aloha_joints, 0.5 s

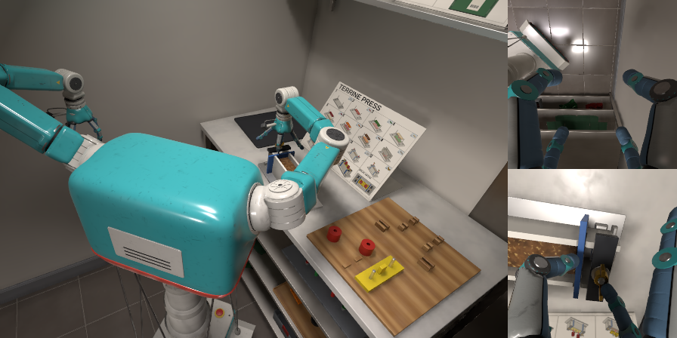R joints 84 35 -63 67 -94 97 -135, 564 -156 138, 0 1 -100, 100 5 0, 38, tips 0 -28 123, 93 0 111, 0 23 122, -92 0 112. L joints 40 135 -50 127 -59 68 103, 250 505 189, 0 0 -100, -7 100 0, 89, tips 0 51 123, 51 0 123, 0 -51 123, -51 0 123. Torso joints 436. Base. Camera -474 -339 831, 76 21 -62, 31 -95 6
[0.699, 2.357, -0.868, 2.215, -1.029, 1.184, 1.802, 0.71, 0.000, 0.051, 0.123, 0.051, 0.000, 0.123, 0.000, -0.051, 0.123, -0.051, 0.000, 0.123, 1.472, 0.616, -1.100, 1.174, -1.642, 1.694, -2.358, 0.30, 0.000, -0.028, 0.123, 0.093, 0.000, 0.111, 0.000, 0.023, 0.122, -0.092, 0.000, 0.112, 0.436, 0.000, 0.000, 0.000]

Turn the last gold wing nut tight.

[0.699, 2.357, -0.869, 2.214, -1.029, 1.184, 1.801, 0.71, 0.000, 0.052, 0.123, 0.052, 0.000, 0.123, 0.000, -0.052, 0.123, -0.052, 0.000, 0.123, 1.420, 0.727, -1.083, 1.423, -1.621, 1.702, -2.272, 0.29, 0.000, -0.028, 0.124, 0.096, 0.000, 0.108, 0.000, 0.031, 0.124, -0.095, 0.000, 0.109, 0.436, 0.000, 0.000, 0.000]
